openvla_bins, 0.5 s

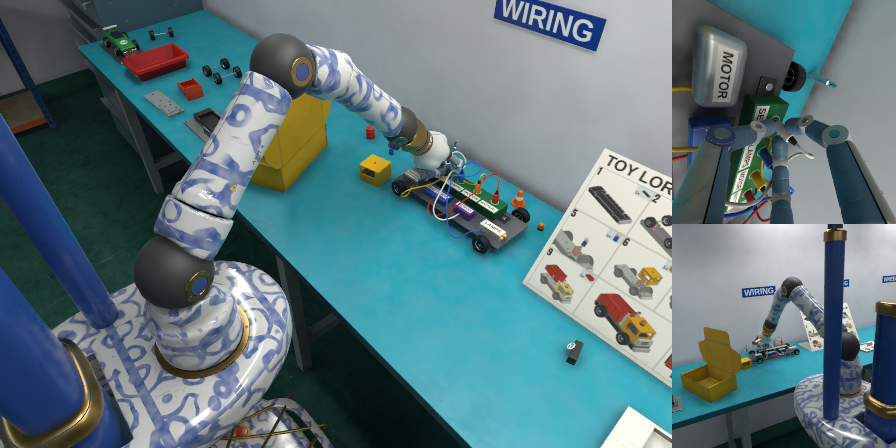R 269 -142 1169, 56 22 80, 64 -72 -26, 12, tips 0 -19 145, 14 2 144, -9 -1 140. Base. Camera 790, -5 -72 -69

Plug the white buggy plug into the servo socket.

128 123 123 127 128 128 19 128 133 126 143 132 136 114 131 138 128 128 128
